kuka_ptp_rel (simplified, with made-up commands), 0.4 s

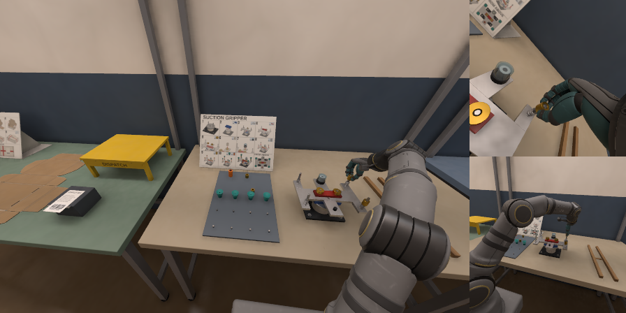R joints 32 29 -5 65 30 57 -47, 553 -255 133, 3 0 -100, 100 3 3, 10, tips 13 29 104, 20 52 105, 4 49 104. Torso joints 400. Base. Camera 28 168 562, 82 9 -57, 11 -99 0

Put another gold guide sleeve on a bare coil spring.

PTP_REL {A1 0.16, A2 -0.08, A3 0.30, A4 1.88, A5 0.41, A6 -1.63, A7 -0.97}
GRIP(0.0)
SET_thumb({thumb_x -1.1, thumb_y -2.2, thumb_z 0.2})
SET_index({index_x 0.4, index_y 1.1, index_z 0.6})
SET_middle({middle_x 0.0, middle_y 1.9, middle_z 0.7})
